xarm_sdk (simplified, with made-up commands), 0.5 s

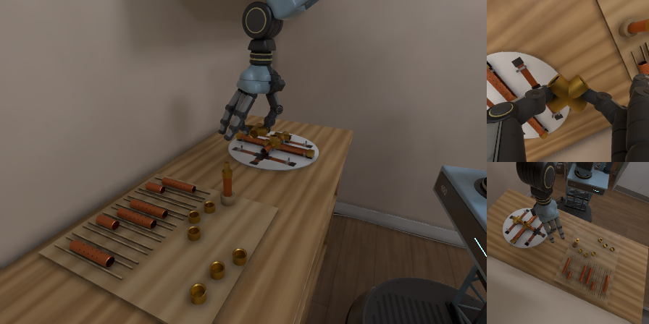R 674 -98 157, 2 3 -100, 72 70 4, 43, tips 0 -35 176, 30 105 172, 0 32 177, -30 96 176. Base. Camera 498 631 437, 25 -85 -47, -96 -29 1
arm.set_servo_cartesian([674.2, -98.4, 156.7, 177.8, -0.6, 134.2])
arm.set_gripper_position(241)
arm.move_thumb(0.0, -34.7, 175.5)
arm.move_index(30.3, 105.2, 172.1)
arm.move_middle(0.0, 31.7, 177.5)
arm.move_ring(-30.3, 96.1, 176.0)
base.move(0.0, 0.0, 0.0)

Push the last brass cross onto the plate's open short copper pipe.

arm.set_servo_cartesian([682.8, -186.8, 100.6, 178.1, -0.4, 120.3])
arm.set_gripper_position(157)
arm.move_thumb(0.0, -16.7, 170.7)
arm.move_index(30.3, 109.0, 169.5)
arm.move_middle(0.0, 5.2, 168.7)
arm.move_ring(-30.3, 95.8, 176.2)
base.move(0.1, 0.0, 0.0)
